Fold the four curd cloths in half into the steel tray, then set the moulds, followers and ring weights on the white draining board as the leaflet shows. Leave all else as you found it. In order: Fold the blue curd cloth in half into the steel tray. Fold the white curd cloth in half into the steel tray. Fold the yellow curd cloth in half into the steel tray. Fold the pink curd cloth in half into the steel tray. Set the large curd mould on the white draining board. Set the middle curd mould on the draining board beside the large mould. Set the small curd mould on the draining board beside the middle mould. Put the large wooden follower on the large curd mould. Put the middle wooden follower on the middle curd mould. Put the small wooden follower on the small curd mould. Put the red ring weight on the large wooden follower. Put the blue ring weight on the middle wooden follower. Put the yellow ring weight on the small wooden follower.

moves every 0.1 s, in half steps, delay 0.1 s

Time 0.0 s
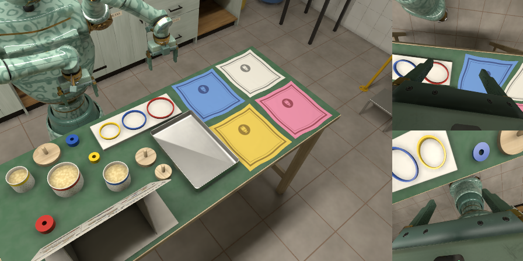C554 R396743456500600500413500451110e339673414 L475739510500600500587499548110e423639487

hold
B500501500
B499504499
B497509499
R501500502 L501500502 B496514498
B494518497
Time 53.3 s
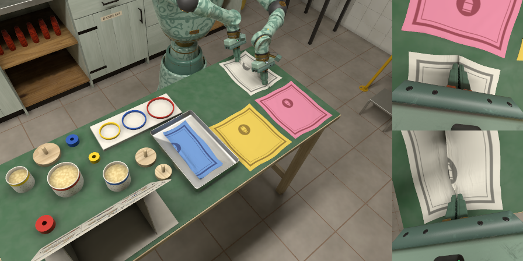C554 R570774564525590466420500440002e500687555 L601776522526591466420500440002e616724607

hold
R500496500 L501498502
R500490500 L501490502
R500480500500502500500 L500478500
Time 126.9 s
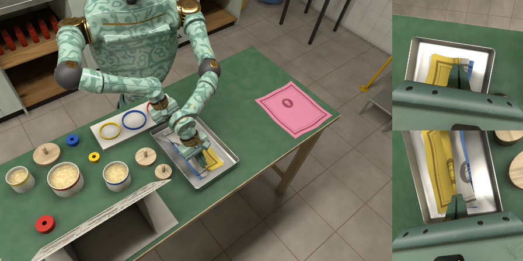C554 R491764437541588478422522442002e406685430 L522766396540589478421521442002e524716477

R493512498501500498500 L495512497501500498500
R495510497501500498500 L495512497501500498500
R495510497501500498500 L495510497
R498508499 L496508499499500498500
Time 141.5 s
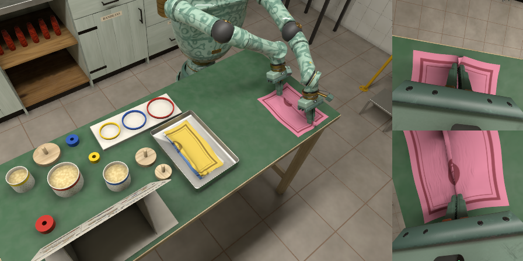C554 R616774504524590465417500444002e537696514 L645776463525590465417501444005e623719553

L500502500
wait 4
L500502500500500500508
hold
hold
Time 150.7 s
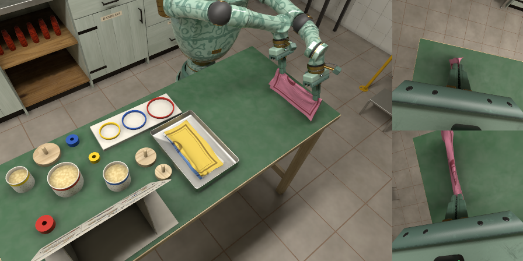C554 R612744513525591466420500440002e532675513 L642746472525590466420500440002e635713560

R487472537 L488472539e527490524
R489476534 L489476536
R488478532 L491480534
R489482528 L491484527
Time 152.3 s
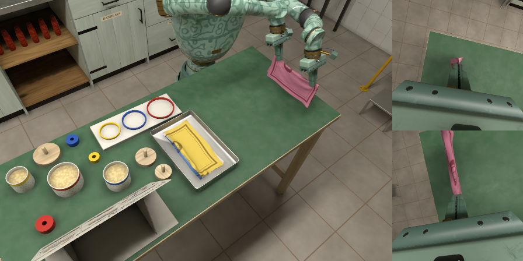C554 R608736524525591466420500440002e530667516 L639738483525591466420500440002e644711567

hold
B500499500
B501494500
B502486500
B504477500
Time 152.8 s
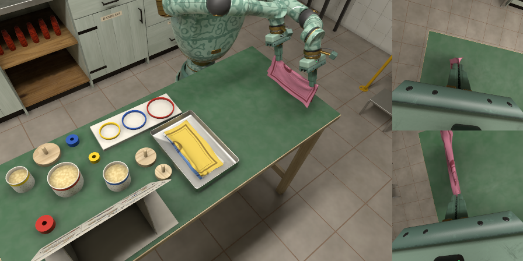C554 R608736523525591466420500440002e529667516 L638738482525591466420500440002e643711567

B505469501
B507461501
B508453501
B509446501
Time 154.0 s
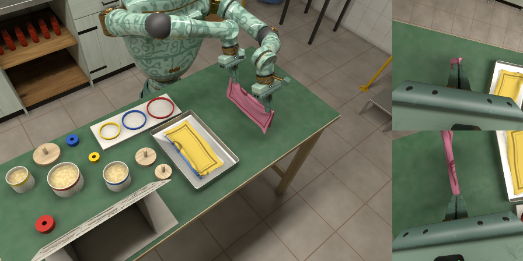C554 R551736482525591466420500440002e476667476 L582738442525591467420500440002e589711528

B511435501
B510438501
B509445501
B508452501
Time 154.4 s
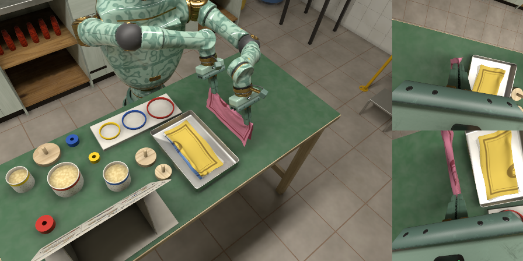C554 R527736464526591467420500439002e449667456 L558738424526591467421500439002e562710509

B507459500
B506466500
B505473500
B503483501
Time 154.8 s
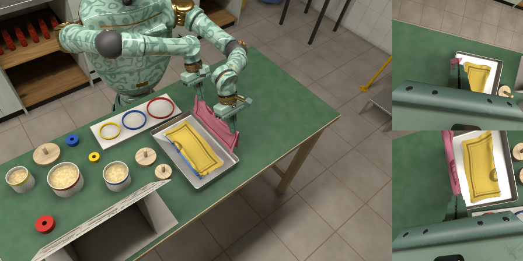C554 R516736456525591467421500439002e439667449 L547738416526591467421500439002e552710501

B501492500
hold
hold
hold
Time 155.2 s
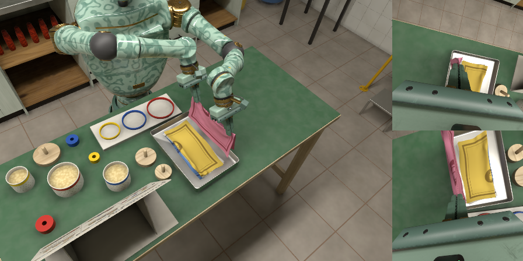C554 R514736455525591467421500439002e435667446 L545738414525591467421500439002e548710498

hold
hold
hold
hold
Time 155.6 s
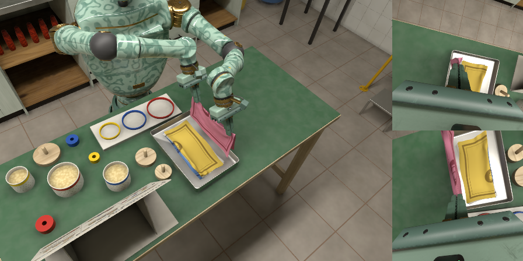C554 R514736454525591467421500439002e435667446 L545738414525591467421500439002e548711498

hold
hold
hold
hold
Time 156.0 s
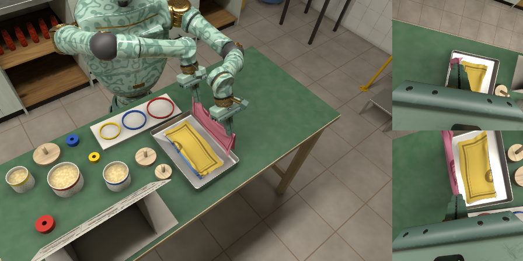C554 R514736454525591467421500439002e435667446 L545738414525591467421500439002e548711498

hold
hold
hold
hold
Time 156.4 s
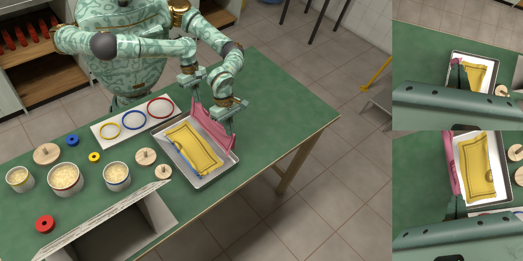C554 R514736454525591467421500439002e435667446 L544738414525591467421500439002e548711498

hold
hold
hold
hold
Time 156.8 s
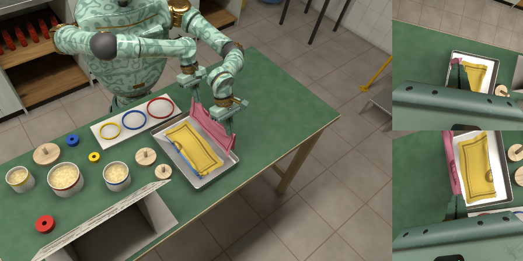C554 R514736454525591467421500439002e435667446 L544738414525591467421500439002e548711498

hold
hold
hold
hold
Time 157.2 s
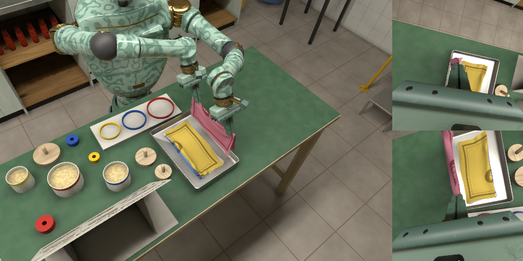C554 R514736454525591467421500439002e435667446 L545738414525591467421500439002e548711498

hold
hold
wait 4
R498502499 L498500499
R497504497 L496504495
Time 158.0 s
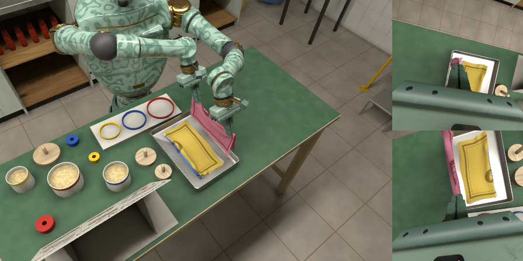C554 R514736454525591467421500439002e435667446 L545738414525591467421500439002e548711498

R496508495500502500500 L494508493500502500500
R496510495 L494508493
R497512497 L495508495
R495512497 L495512495499502498500
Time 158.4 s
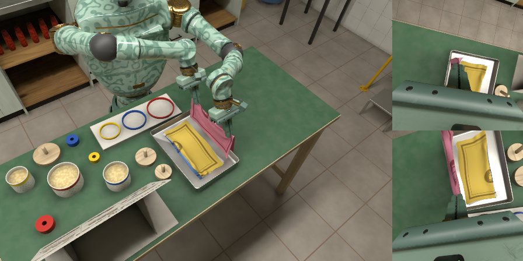C554 R513738453525591466420500440002e435668445 L544740412525591467420500440002e547711497

R495514497 L495516497
R498516499 L496516499
R498518499 L498518499
R496520499 L495518497
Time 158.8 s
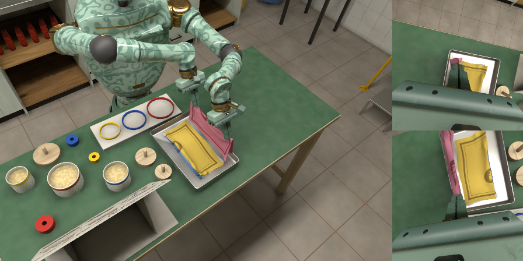C554 R512741452525591466420500440002e435669444 L543743412526591466419501441002e547713497

R490518494 L493520496
R485516492 L488518493
R483514490499502498500 L485516490
R482512488 L482512488
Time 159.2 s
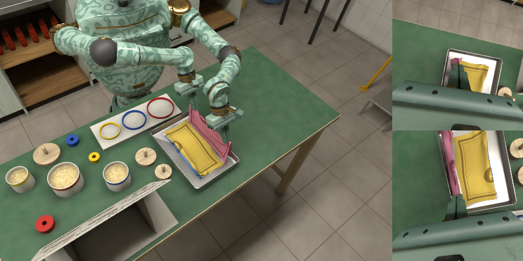C554 R510746451525591466420500440002e434671442 L541748410526591466419501441002e545715496

R480510489502500499500 L482510486
R478510487502500499500 L479510485501500498500
R479510485501500498500 L477510486
R479510485503500497500 L477508486501500498500
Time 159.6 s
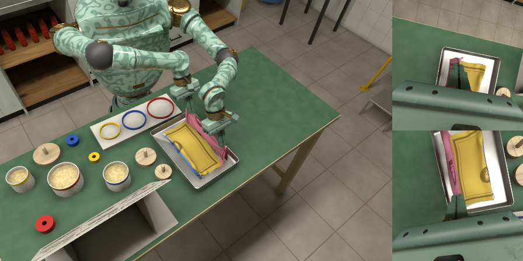C554 R507748449526591467420501441002e431671439 L538750408526591467420501441002e542716494

R479510485503500497500 L480510487501500496500
R477512486503500495500 L479510485503500495500
R480512487503500495500 L479512485503500495500
R480512487505500495500 L479512485503500495500
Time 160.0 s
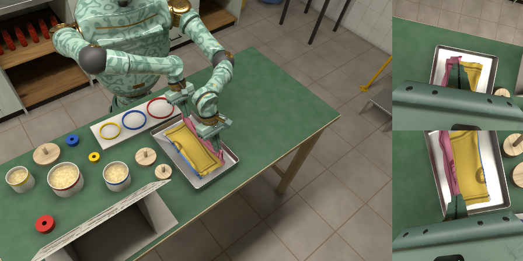C554 R502751445529590469420505441002e425673434 L533753404529590469420505441002e536716489

R482514488505500495500 L480514489505500495500
R482516488505500495500 L482514488505500495500
R483518490505500495500 L482516488505500495500
R483518490505500495500 L483518490503500495500
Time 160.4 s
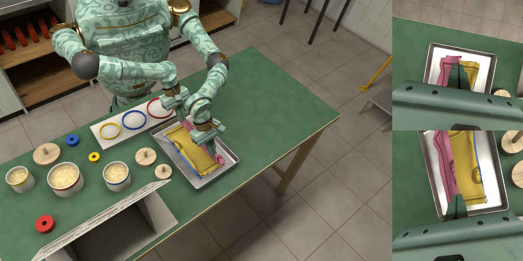C554 R498754442532590472420510441002e420675430 L529756401532590471420510441002e531716485

R485516492503500495500 L483518490503500495500
R485516492503500495500 L485516490502500493500
R485516492505500495500 L487516491504500493500
R486518494505500495500 L488516493505500495500
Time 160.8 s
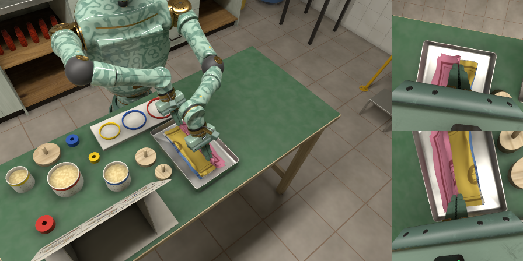C554 R496757440535590474420514441002e417678427 L526759399535590473420514441002e527717483

R488518495505500495500 L488516493505500495500
R490516494503500495500 L490516492503500495500
R490514494503500495500 L490516494503500495500
R491514496503500495500 L492514494503500495500
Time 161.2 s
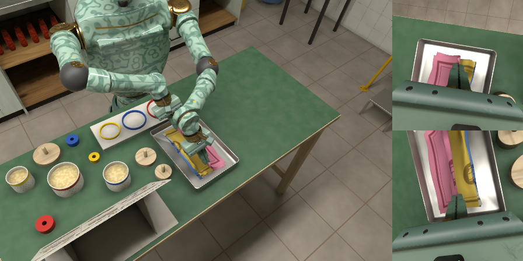C554 R493761438539589476421519441002e412682424 L524763397539589476421520442002e520717480

R493512496503500497500 L493512496
R495512495503500497500 L493512496501500498500
R495512497 L495512497501500498500
R493510498501500498500 L495510497501500498500
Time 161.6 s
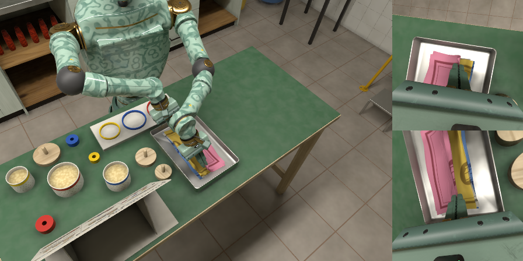C554 R492764437541588478422522442002e410684423 L522766396541588478422522442002e517717479

R495508497 L495508497501500498500
R496506499501500498500 L495506497
hold
L498500501
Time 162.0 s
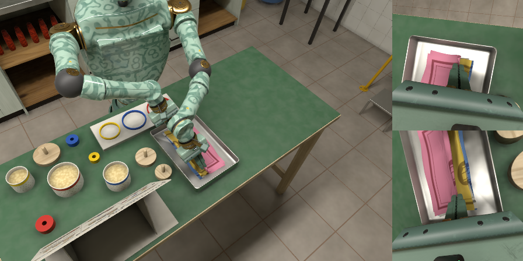C554 R491766437543588479422524442002e408686422 L521768396543588479422524442002e514717478

hold
hold
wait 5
R499498502500500500514 L500498500502500499514
R499498502500500500530 L500496500502500499530
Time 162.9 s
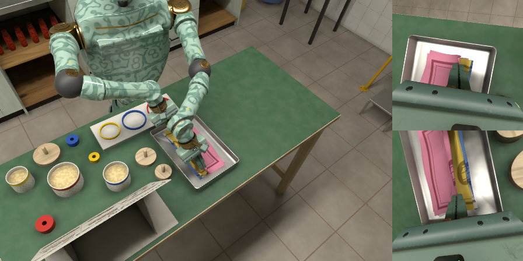C554 R491766437543588479422524442002e408686422 L521769396543588479422524442002e514717478

R498496501 L498494501
R498494499500500500516 L498494501499500498516
R496490501 L499490502
R497486503 L497486503
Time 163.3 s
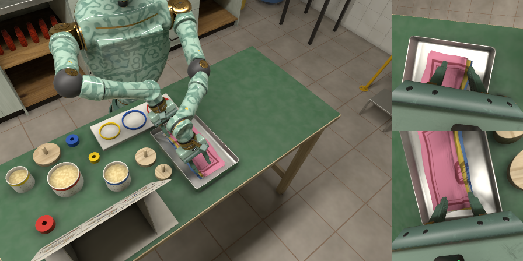C554 R491765437543588479422524442048e408686422 L521768395543588480422525442049e513717477

R497476505499500502500 L497480503499500502500
R499468504497500503500 L497476503
R500462506497500503500 L499474504499500502500
R498460507497500505500 L497470505497500503500
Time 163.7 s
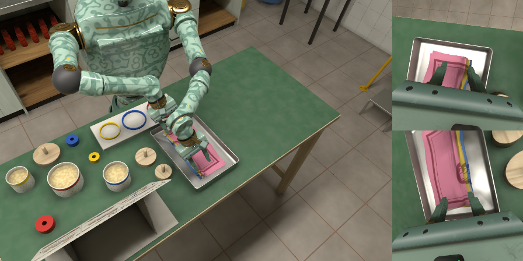C554 R490760437542588478422522442048e407682422 L520763396542588479422524442049e515716477

R496458507498500507500 L498466507497500503500
R491458505500502508500 L498464509497500505500
R477458500503502510500 L499462511497500505500
R461458492506504513500 L498460515497500505500
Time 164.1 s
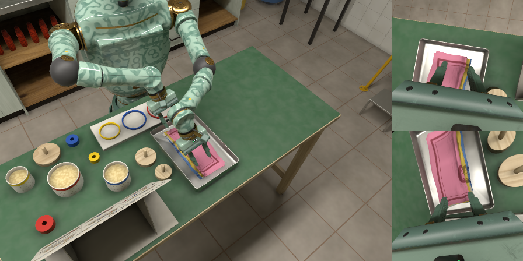C554 R489752438537590477420518442048e407675424 L520757397540589477421520442049e519714479

R444458484506506515500 L498458521495500505500
R432462479507506517509 L500456529495500505509
R423472476507506517500 L502454537496500507500
R420482474507506517509 L502454543496500507517
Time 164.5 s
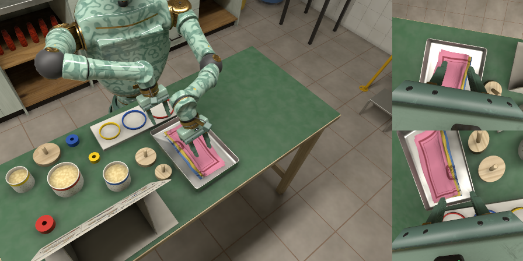C554 R476743435527594480417512446057e399668424 L520748402536589474420515441057e525713481

R421492478508508512500 L503462547496500507500
R422496480506510507509 L506470550496500507509
R417500479505512505500 L508478552498498507500
R416500480505512505509 L510488551502498506509
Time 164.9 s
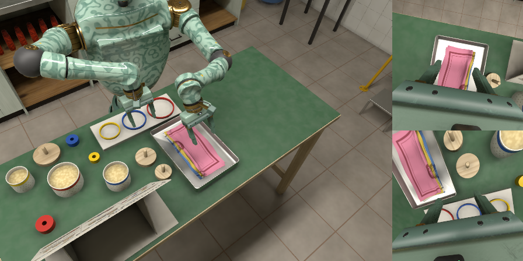C554 R460742430519597483413509451075e384666423 L521740412531590470420508441074e535713487

R416500480505512505500 L512492553506500507500
R414500480505512505509 L513494555506500507509
R412500481505512505500 L515494556506500507500
R409500479505514505508 L518494557506498507509
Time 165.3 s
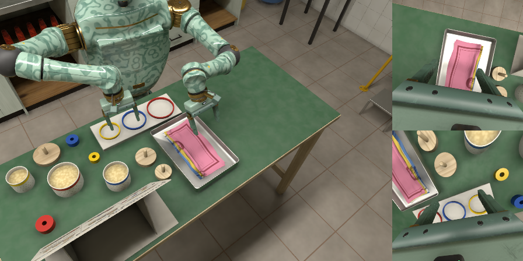C554 R442742426515598486409508459093e367667425 L523738422527592472420506441092e544711494

R407500480506514507500 L520494559506498507500
R405500481504512507509 L523496560506500507509
R405500481504512505500e414534534 L525498561508500506500
R408502482505512505500e414554534 L525496561507498504500
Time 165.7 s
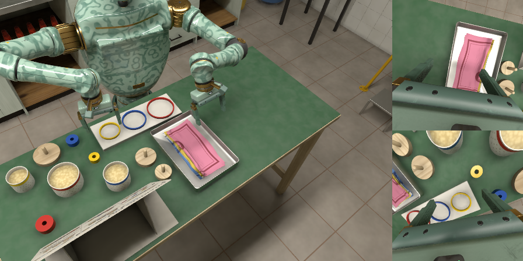C554 R420742421511599489405507469110e344673432 L528737436523594476420504441110e554709506

R408502482505512505500e419556539 L527496561505498505500
R408502482506512507500e426558541 L529496560506500507500
R410500483504512507500e434554545 L529500560506500507500
R410500483504512507500 L531500558505498505500
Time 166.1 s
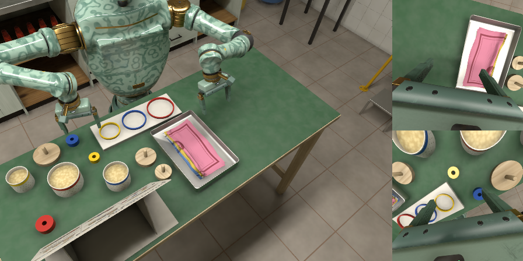C554 R401742417507599493403505478110e327685441 L534736449519596479420503441110e561707517

R413502485504510505500 L530498556505498505500
R415502484504510505500 L532496555505500505500
R417502486504510505500 L529500554505500505500
R422500486504510505500 L531500552505500505500
